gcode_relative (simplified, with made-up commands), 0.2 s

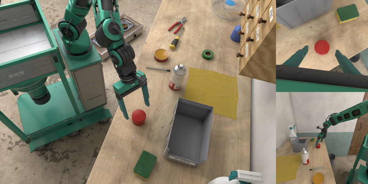R 337 -689 73, 5 -37 -93, -99 -15 0, 102. Camera 113 -1061 880, 28 47 -84, 88 -46 4

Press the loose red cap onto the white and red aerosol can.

G91 G1 X1.0 Y-9.9 Z-23.1 A0.0 B0.0 C0.0 S93.0
